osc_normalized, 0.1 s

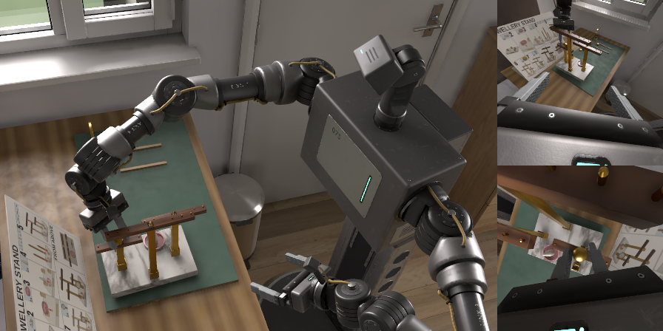R 656 -197 188, -17 40 -90, 93 38 0, 33. L 416 142 356, 33 -83 -46, -94 -30 -13, 110. Base. Camera 886 645 1503, -38 -53 -76, -87 49 9

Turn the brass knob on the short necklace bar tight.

[0.000, 0.000, 0.000, 0.000, 0.000, 0.000, 0.73, 0.000, 0.000, 0.000, 0.000, 0.000, 0.000, -1.00, 0.000, 0.000, 0.000]
